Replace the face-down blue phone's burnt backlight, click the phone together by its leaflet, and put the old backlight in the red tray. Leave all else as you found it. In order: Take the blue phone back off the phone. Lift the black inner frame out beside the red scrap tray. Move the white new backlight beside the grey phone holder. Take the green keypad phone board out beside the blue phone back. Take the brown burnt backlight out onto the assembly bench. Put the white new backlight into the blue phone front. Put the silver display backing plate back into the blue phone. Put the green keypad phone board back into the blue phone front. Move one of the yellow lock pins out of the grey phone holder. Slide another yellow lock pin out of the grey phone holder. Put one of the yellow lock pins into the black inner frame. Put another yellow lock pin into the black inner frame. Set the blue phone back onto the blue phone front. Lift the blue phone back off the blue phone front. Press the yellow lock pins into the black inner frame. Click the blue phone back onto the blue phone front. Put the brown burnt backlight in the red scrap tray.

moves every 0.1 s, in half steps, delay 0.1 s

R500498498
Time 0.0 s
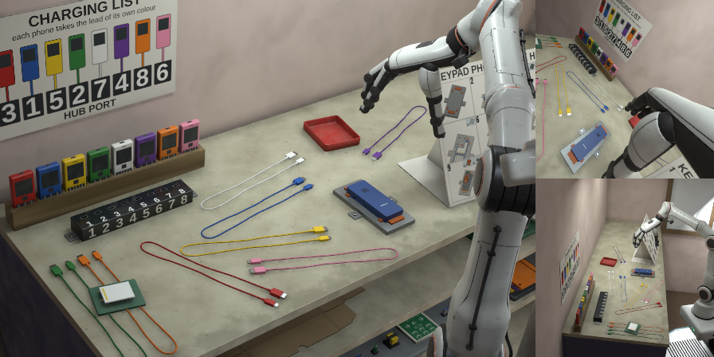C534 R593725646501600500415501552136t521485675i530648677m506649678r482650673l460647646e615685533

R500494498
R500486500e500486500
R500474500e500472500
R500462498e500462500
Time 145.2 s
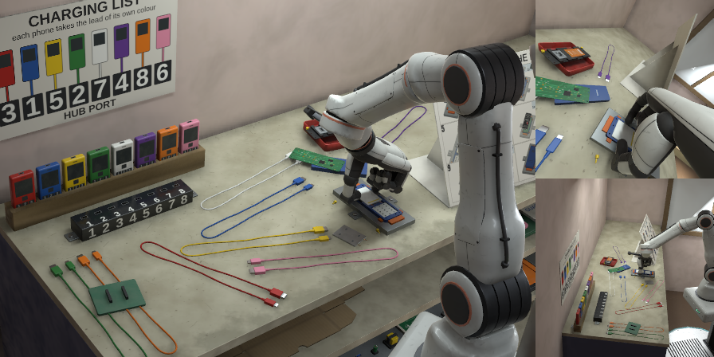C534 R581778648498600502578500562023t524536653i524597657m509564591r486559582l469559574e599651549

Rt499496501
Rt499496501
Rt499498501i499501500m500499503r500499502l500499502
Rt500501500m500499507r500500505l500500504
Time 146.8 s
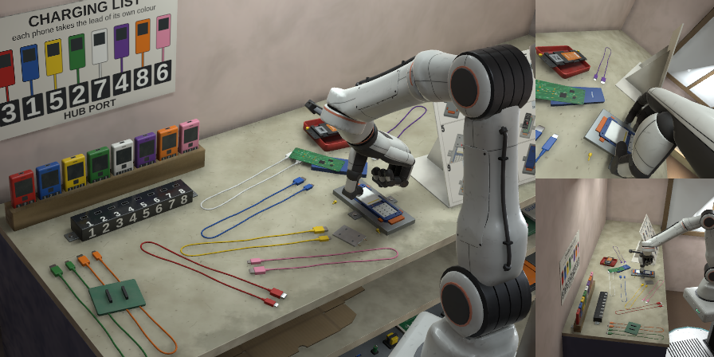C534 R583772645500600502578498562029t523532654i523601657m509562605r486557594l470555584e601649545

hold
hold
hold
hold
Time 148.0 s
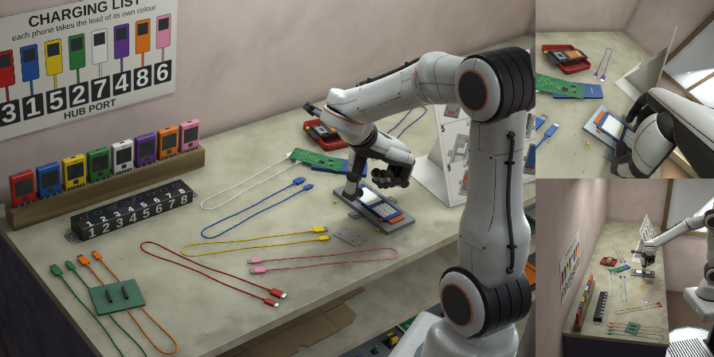C534 R581770639501600501576498566029t523532654i523601657m509562606r486557594l470556584e603648541

R474506422500482500500
R474514420500482500500
R477522430498482500500
R482526447496486502500
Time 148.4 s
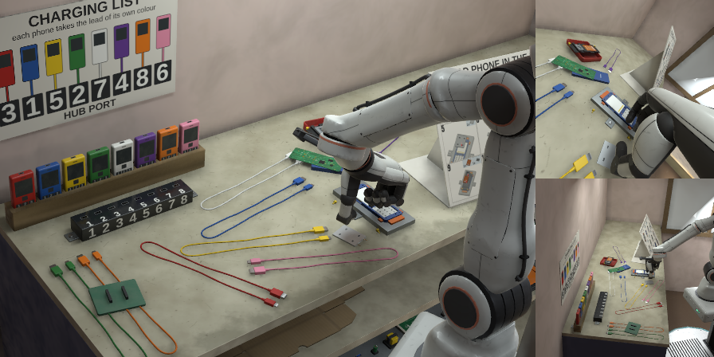C534 R575772622502600503565497576029t523532654i523601657m509562606r486557594l470556584e608646530

R487522463496490502500
R492516475498494500500
R497508486
hold
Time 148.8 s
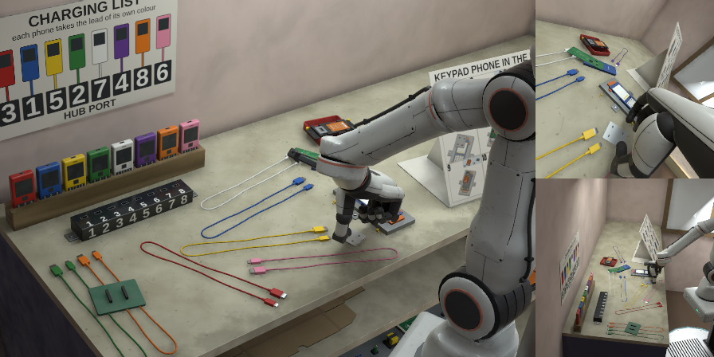C534 R573776615502600502560497580029t523532654i523601657m509562606r486557594l470556584e610646527

hold
hold
hold
R500500500
hold
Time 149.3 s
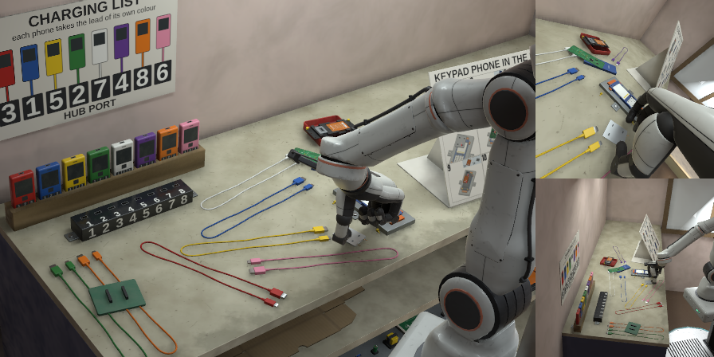C534 R573776614501600501560498580029t523532654i523601657m509562606r486557594l470556584e610646527

R500500502
R500500502
R500500500
hold
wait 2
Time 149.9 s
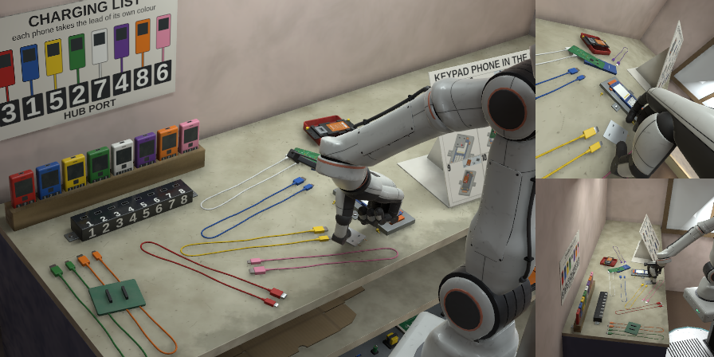C534 R573777615501600501560498580029t523532654i523601657m509562606r486557594l470556584e610646527

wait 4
R492512505
R484524507500498500500
R486526507
R494518502
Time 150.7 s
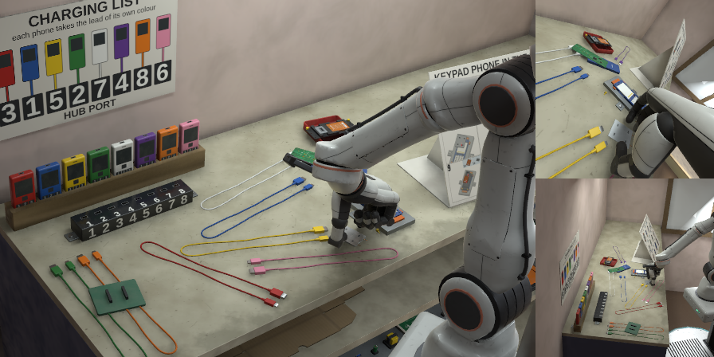C534 R571780616502600501560498580029t523532654i523601657m509562606r486557594l470556584e607646530

R498510500
hold
hold
R500500500
R500498500
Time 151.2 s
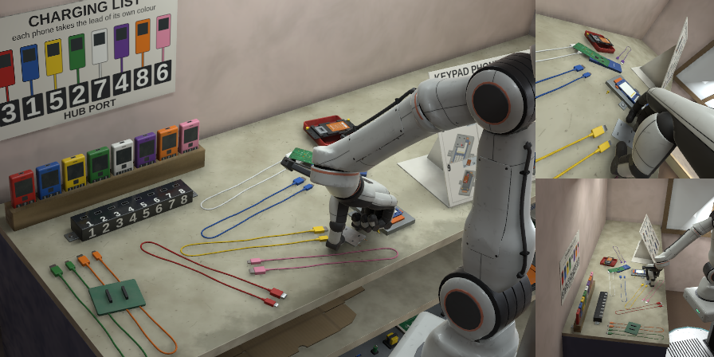C534 R570782616502600502560498580029t523532654i523601656m509562606r486557594l470556584e605647532

hold
hold
hold
R500498500
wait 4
Rt501507500i501495500
hold
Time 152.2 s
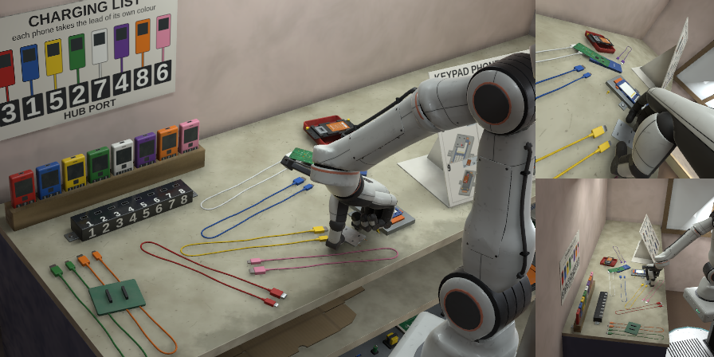C534 R570781616501600501560498580029t523532654i523601657m509562606r486557594l470556584e606647532

Ri500495500
Rt500503500i500495500
Rt499498500i500499499
Rt500500499i501498498m500500497r500501497l500500498
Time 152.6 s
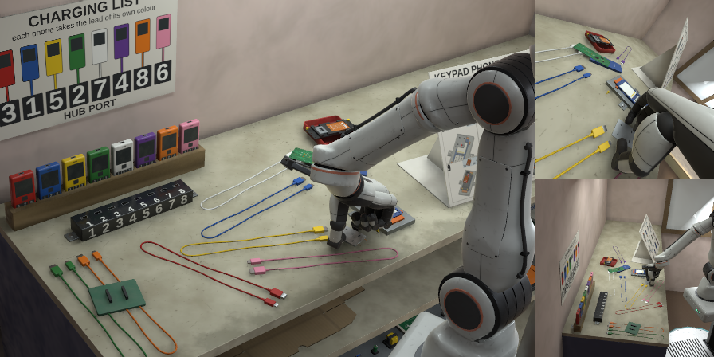C534 R570781616501600501560498580020t524538655i524597657m509562606r486557594l470556584e606647532

Rm500499495r500500496l500500496
Rt500502500i500497500r500500496
Rt500502500m500500496r500500496l500501497
Rm500501497r500501497l500501497
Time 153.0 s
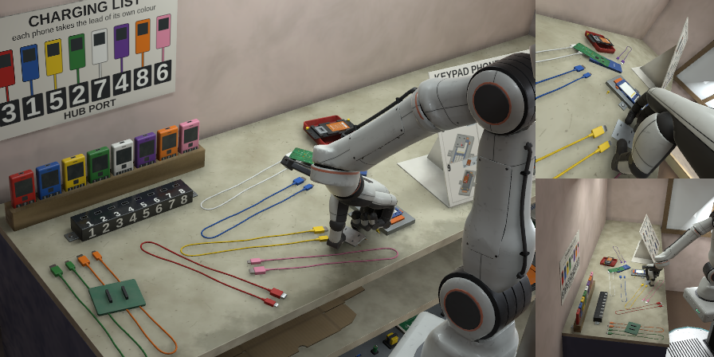C534 R570781616501600501560498580021t524537654i524596656m509561601r486557590l470556581e606647532

Rm500501497r500501497
R500496500r500501498l501500499
R500492500
R500488500
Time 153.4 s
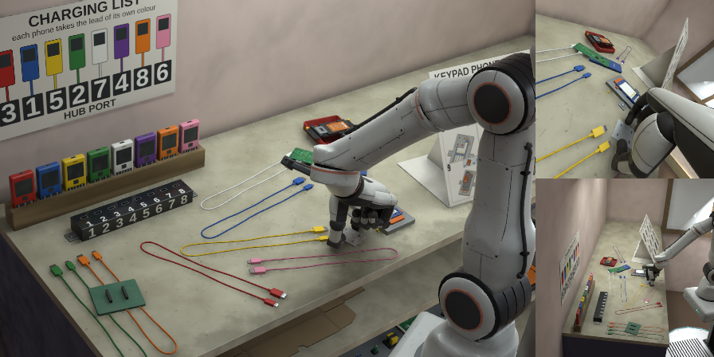C534 R570781616501600501560498580021t524536655i524595657m509562597r486558587l469557578e606647531

R502486498
R502490498
R500496500
hold
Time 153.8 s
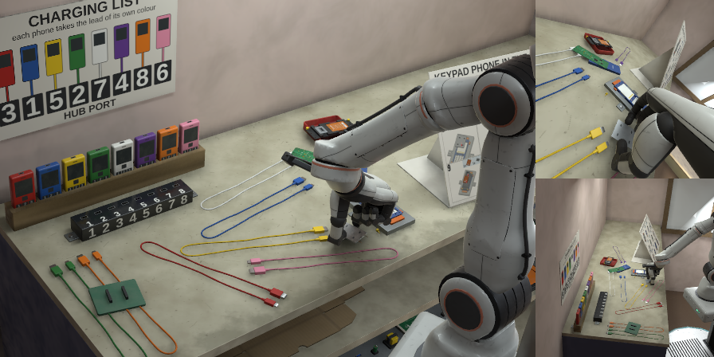C534 R570779616501600501560498580021t524536655i524595657m509562597r486558586l470557578e607646530

R500498500
hold
R502492500
R502480502
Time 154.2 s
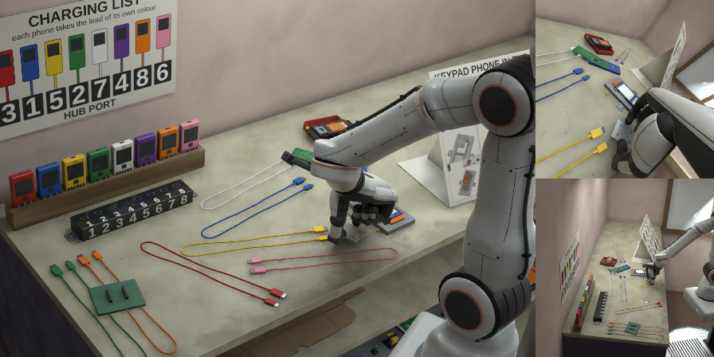C534 R570779616501600501560498580021t524536655i524595657m509562597r486558586l470557578e607646530

R505474512498504500500
R514476529496508498500
R522484549494512494500
R526492560493516492500
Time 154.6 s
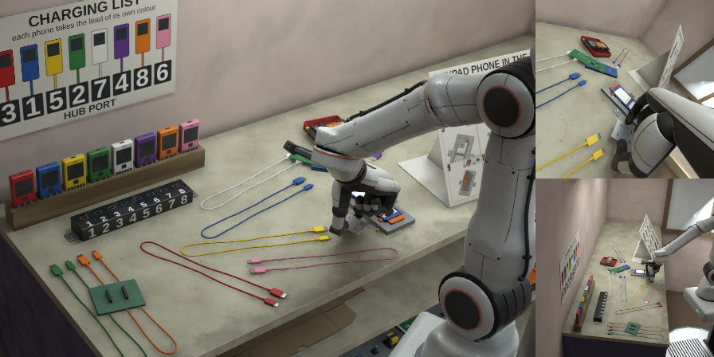C534 R571774619502600500562499578021t524536655i524595657m509562597r486558586l470557578e608646529

R527498568493518492500
R529500568493516492500
R529502566493516492500
R526504556493516492500
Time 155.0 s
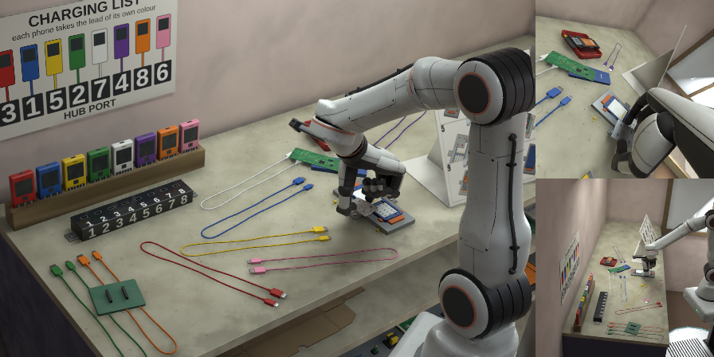C534 R578773633506600493571500570021t524536655i524595657m509562597r486558586l470557578e602649541

R519504547496512494500
R514502533498508496500
R509500519500506496500
R505500508502502498500
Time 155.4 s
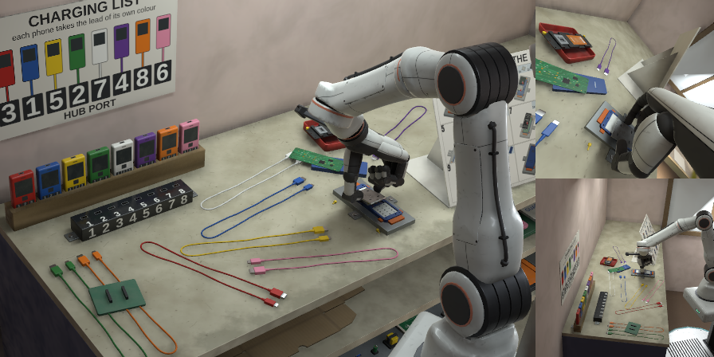C534 R582774643509599487578501563021t524536655i524595657m509562597r486558586l470557578e597652552

hold
hold
hold
R500498498
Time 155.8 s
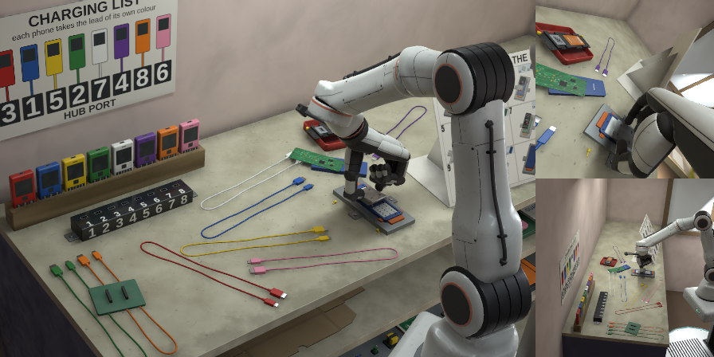C534 R583774644510599488578500562021t524536655i524595657m509562597r486558586l470557578e597653553

hold
R500496498
hold
hold
hold
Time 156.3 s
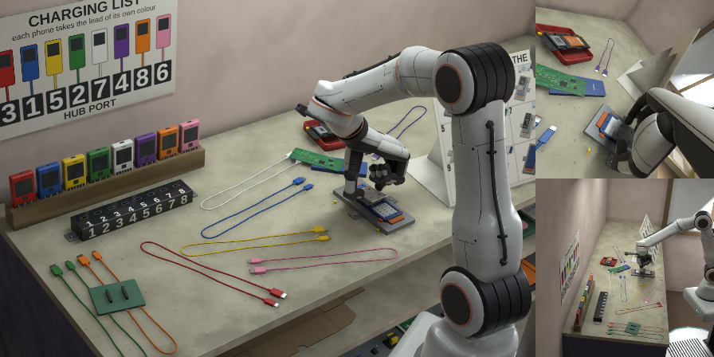C534 R583774644510599488578500562021t524536655i524595657m509562597r486558586l470557578e597653552

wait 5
R502500504487500491500
R501500510477500484500i500498499m500500501l500500501
R497500512470500480500t499501499i500499499r500500501
R497498508470500478500m500500502r500500502l500499502
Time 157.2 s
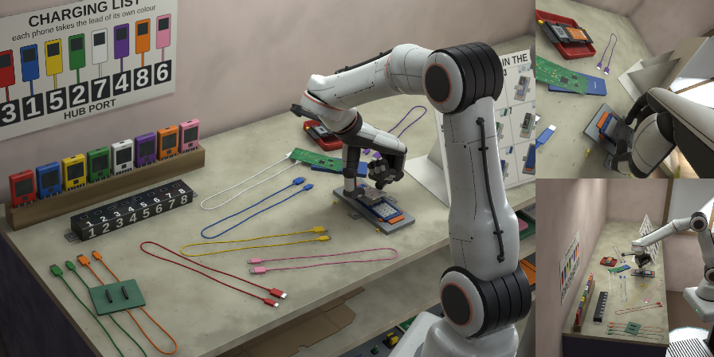C534 R583773645518596477578500562021t524536655i524595657m509562598r486558586l469557578e594655557

R496498506472498478500
R494498504474498480500t500501500m500500502
R496498502483500487500r500500501l501500501
Rt501501500
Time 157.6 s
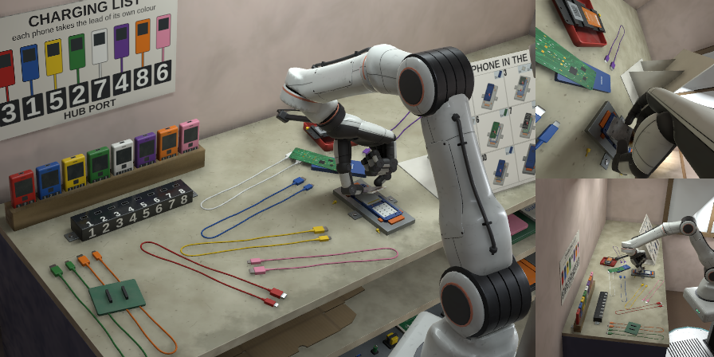C534 R583773646532586459578501562021t523536655i524595656m509562600r486558588l469556580e587664569

Rm500500501r499500501
Rl500500501
Rr500500501
hold
Rm500500501
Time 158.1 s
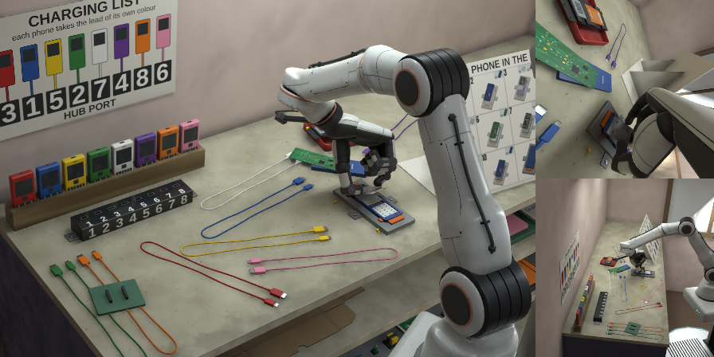C534 R583773646532585458578501562021t524536655i524595656m509562601r486558590l469556582e585665570

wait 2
R500498502
R496498504
R496498504
R496498502
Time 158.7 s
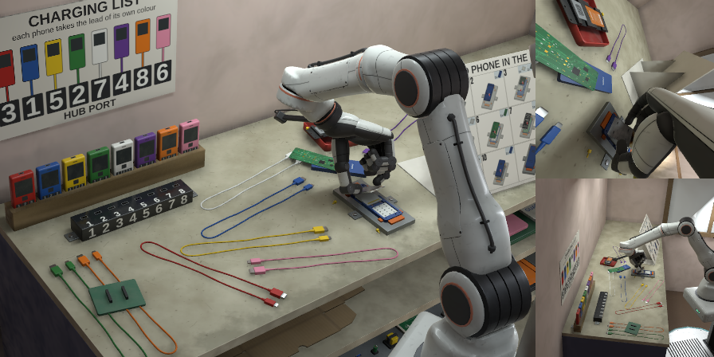C534 R583772646532585458578501562021t524536655i524595656m509562602r486558590l469556582e585665571

R504494496
R509488487
R513486483
R513486483
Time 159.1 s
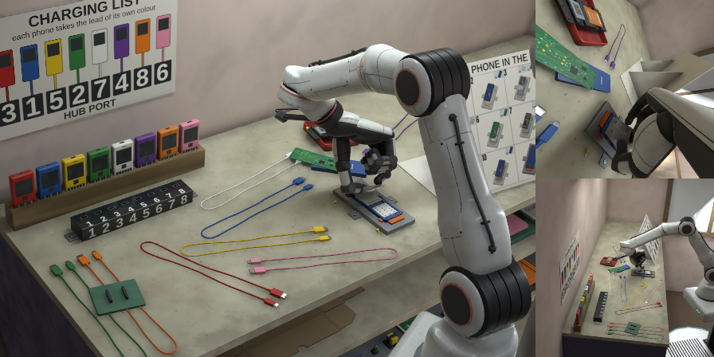C534 R583771645532585458578501562021t524536655i524595656m509562602r486558590l469556582e586665570

R513486485
R513486483
R513494483504500502500
R513502483508500505500
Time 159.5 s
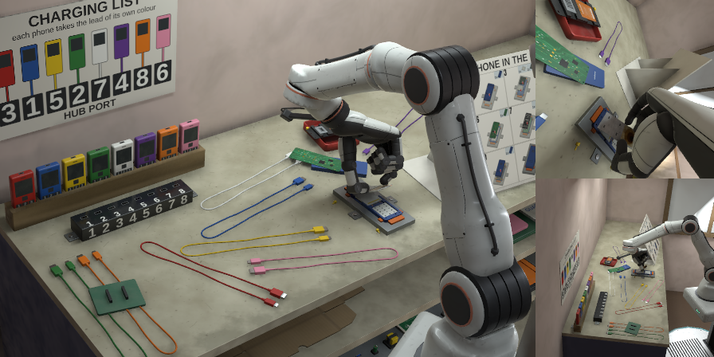C534 R586769642532585459578501562021t524536655i524595656m509562602r486558590l469556582e588662567

R513508485509500507500
R511512485509500507500
R511514483506500506500
R511512483504500504500
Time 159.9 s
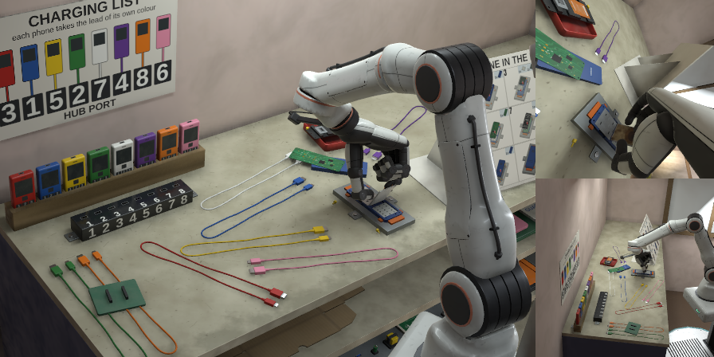C534 R588771639528589464578501563021t524536655i524595656m509562602r486558590l469556582e591658562

R513506483
R513502483
hold
hold
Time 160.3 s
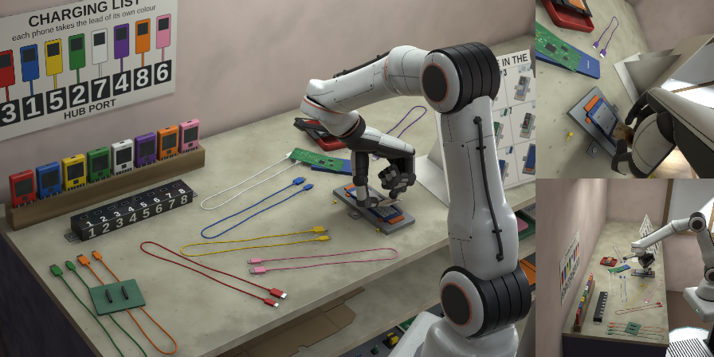C534 R591773636527590465578501562021t524536655i524595656m509562602r486558590l469556582e593656559

hold
R502498498
R502498498
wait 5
R493488492502498502500t500504499i501497499m500500499r500500499l501500499
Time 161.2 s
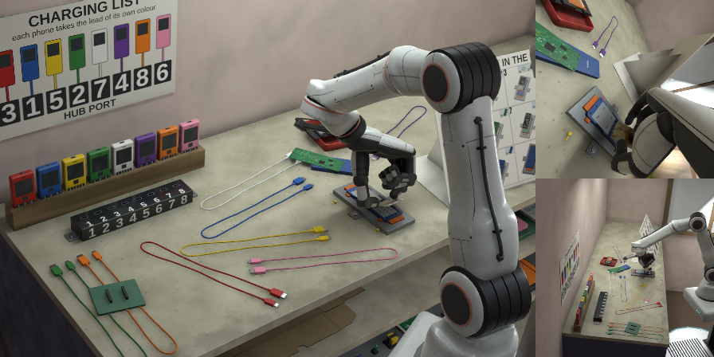C534 R591773636527590465578501562021t524536655i524595656m509562602r486558590l469556582e594656559

R485478483506496506500m500500496r500501496l501501497
R471480466515490511500t500505499
R460490453521484516500i500496499m500500496r499501496l501501497
R456496447526482520500m500500496r499501496l500501497
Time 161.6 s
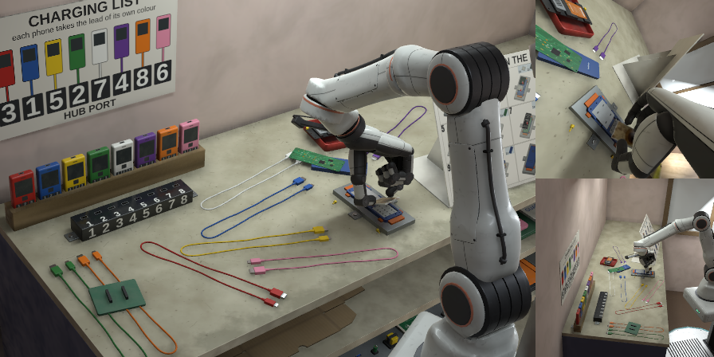C534 R587770633524593472575501566021t524537655i525595656m509562598r486559587l470557579e596652552

R456500447526484524500m500500496r500501496l500501497
R456510447522484524500m500501496r500501497l500501497
R456524449520484523500
R465538458515486519500
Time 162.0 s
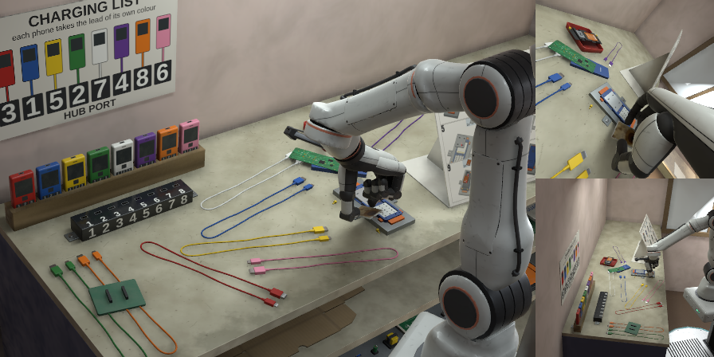C534 R576771622511599492566498575021t524537655i524595656m509563593r486560583l469558575e605647534

R478542474511492513500
R489538489505496508500
R498526498
R502514500
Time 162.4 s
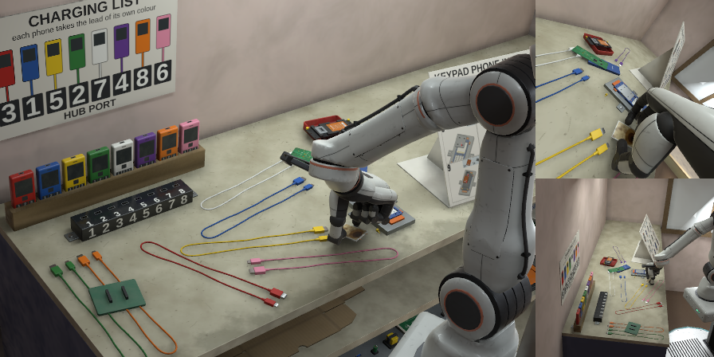C534 R570780616502600502560497580021t524537655i524595656m509563592r486560582l469559574e606647531

hold
hold
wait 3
R502500502
hold
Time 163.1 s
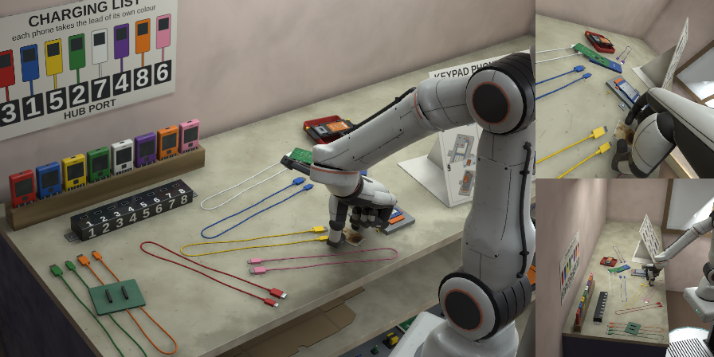C534 R570781616501600501560498580021t524537655i524595656m509563592r486560582l469559574e605647532

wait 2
Rt500502499i500498499
Rt500499500i500499500
Ri500501500
Rt500498500i500502500
Rt500497500i500503500
Ri500504500
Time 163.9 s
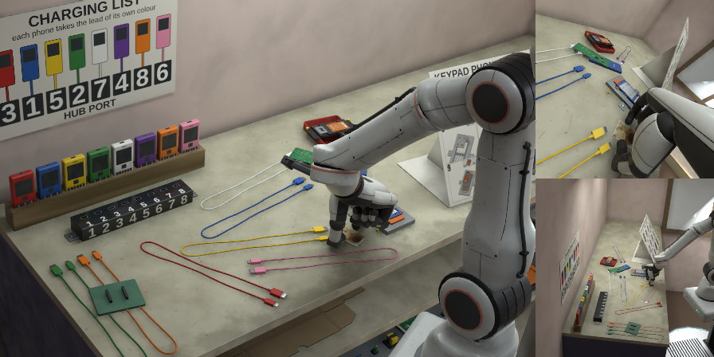C534 R570782617501600501560498580023t524535655i524596656m509563592r486560582l469559574e605647532

R500500500i499503500
Ri499503500
hold
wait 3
R500486500t499498500i499502500
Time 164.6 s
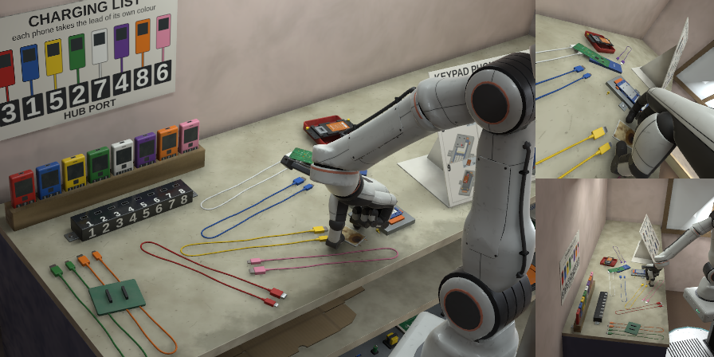C534 R570782617501600501560498580028t524533655i523601656m509563592r486560582l469559574e605647532

R498470506
R494462525500498502500t500499500i500501500m500499505r500498503l501498503
R489462545500494500500i500499500m500499508r500496505l501497504
R483466569500492500500m500499510r500498509l500499503
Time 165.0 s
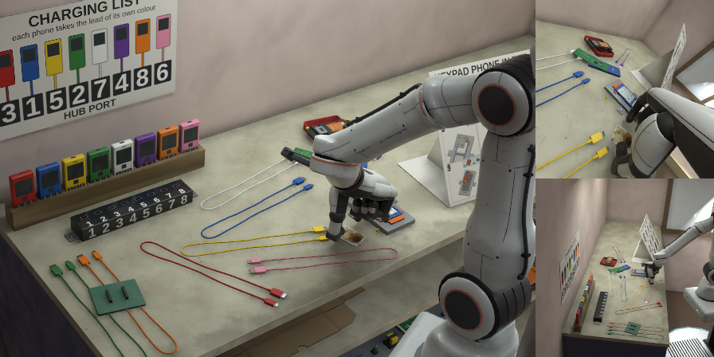C534 R569777619501600502560498580030t523531655i523602656m509563593r486559583l469558575e607646530

R480472584500490500500m500500507l500499502
R479478592500490500500m500500504r500501505l500500502
R477482594502490500500m500500502r500500503l500500502
R475490598502488500500r500500502l501500502
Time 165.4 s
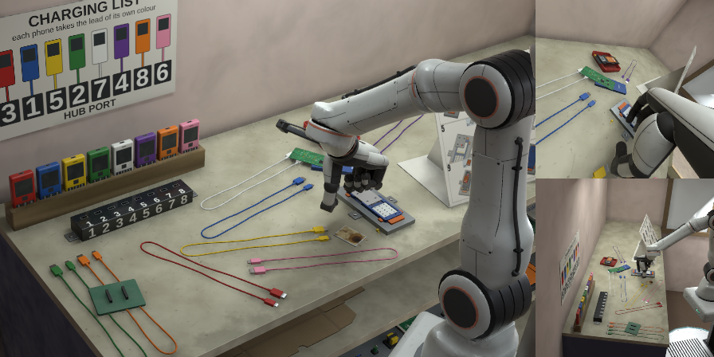C534 R565770636501600500554499584029t523532655i523601656m509562604r486557592l469556579e603648537

R477496596502488502500m500500501l501500502
R477502596504490502500l501500502
R477504594504490502500l500500503
R477510592504488502500
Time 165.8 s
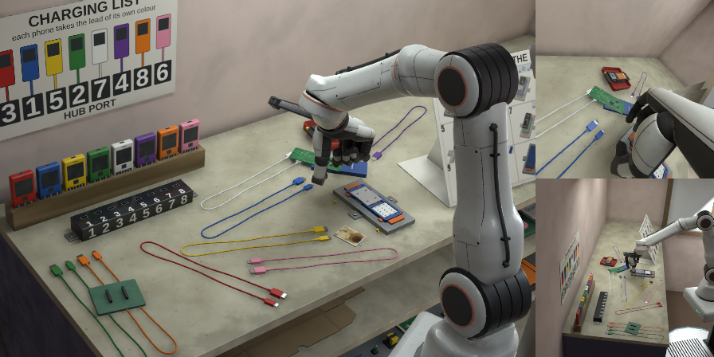C534 R560769657501600500547500588029t523532655i523601656m509562605r486557594l470556582e596652551

R478514588504490502500
R481514574504492500500
R484510559504494500500
R489508543504494502500
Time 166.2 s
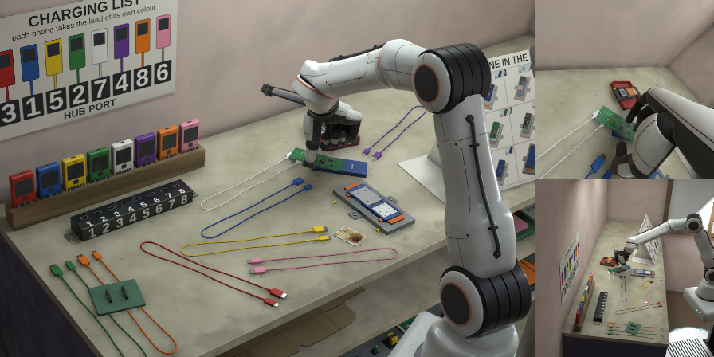C534 R555772676501600500540500592029t523532655i523601656m509562605r486557594l469556584e591659564

R494504529
R497500514
hold
hold
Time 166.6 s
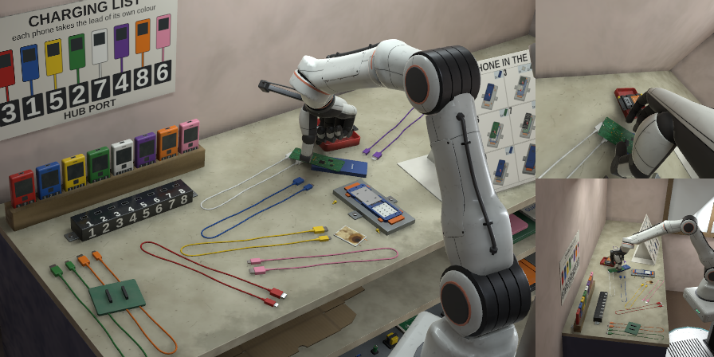C534 R553774684501600501537499593029t523532655i523601656m509562605r486557594l469556584e589663569

hold
hold
hold
R500498496
hold
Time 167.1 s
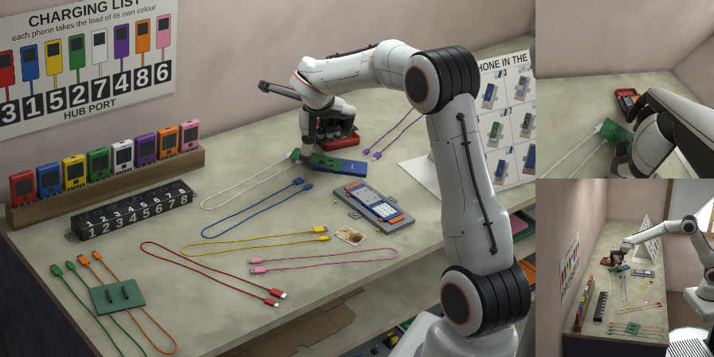C534 R553774684501600502537498593029t523532655i523601656m509562605r486557594l469556584e589663569

hold
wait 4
R502496498
hold
R502498498
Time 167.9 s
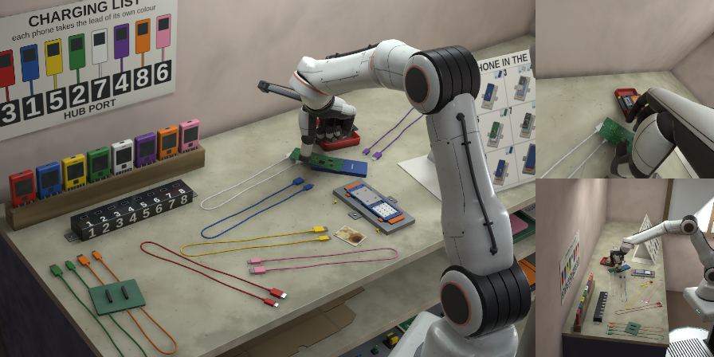C534 R553773684501600502537498593029t523532655i523601656m509562605r486557594l469556584e589663569

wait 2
R496512500500496500500t500500501i500500501
R490526505
R492528505500498500500
R496520502
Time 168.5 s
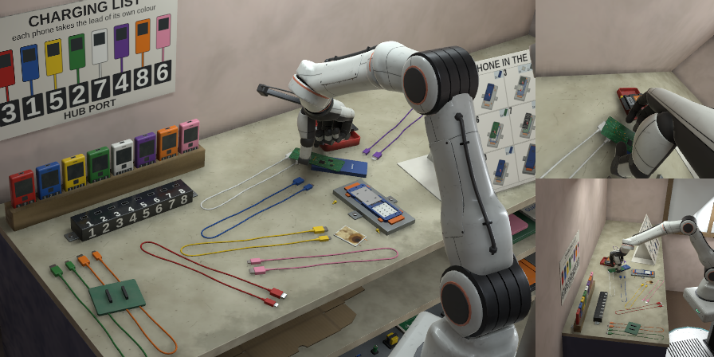C534 R552777684501600501536499593029t523532656i523601657m509562605r486557594l469556584e588664570

R500508498
R500502498
R500496498
R500498498500498500500
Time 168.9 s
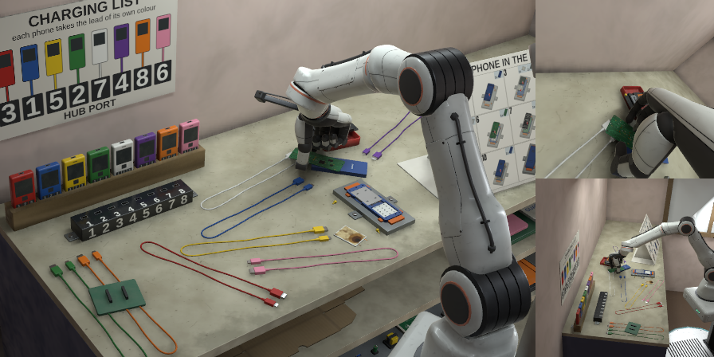C534 R551780685501600501535498594029t523532656i523601657m509562605r486557594l469556584e587665571

hold
hold
Rt500502499i500498499
Rt501504499i501495499
R502496498
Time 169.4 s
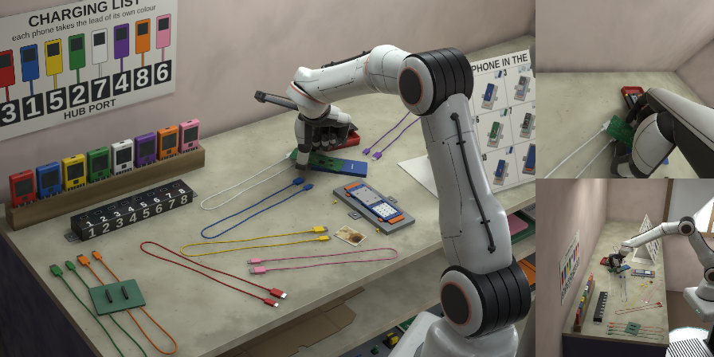C534 R551780685501600501534498594028t523532656i523601657m509562605r486557594l469556584e587665571

Rt500504500i500495500
Rt500505500i500495500
Rt500500499i500499500
Rt500502499i500498499m500500499r500500499l501500499
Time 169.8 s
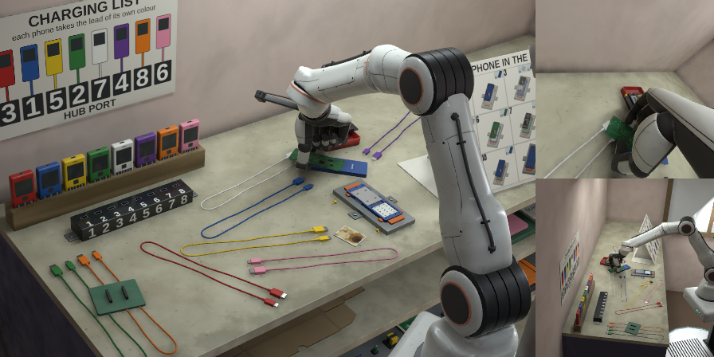C534 R551780684501600501534498594022t524536655i524596657m509562605r486557594l469556584e587665571

Rt500503498i500497498m500500495r500500496l501501496
hold
Rt501505499i501496499m500500495r500500496l501501496
Rm500500496r500500496l500501497
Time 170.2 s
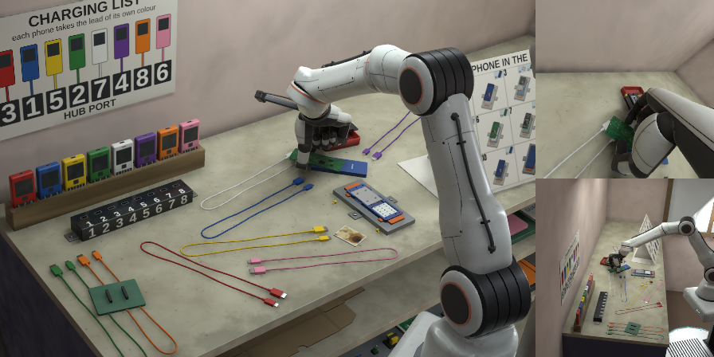C534 R551780684501600501534498594022t524536655i524596656m509562601r486557590l470557581e587665571

Rm500500496r500500496l500501497
Rt500504499m500500496r500501496l500501497
Rm500500496r500501496l500501497
hold
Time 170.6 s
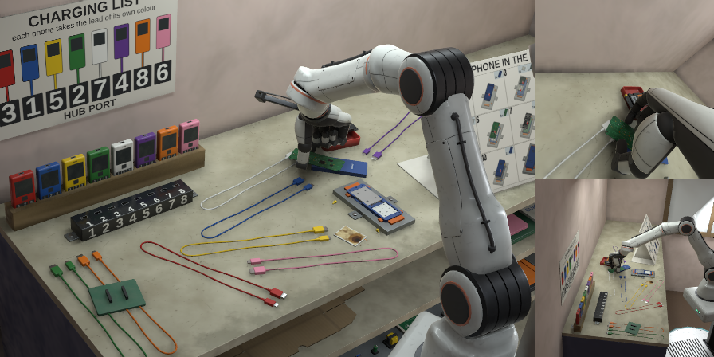C534 R551780684501600501534498594022t524536655i524596657m509562596r486557585l470558577e587665571

R502494498m500501497r499502498
R502492498
R502490498
R500490498
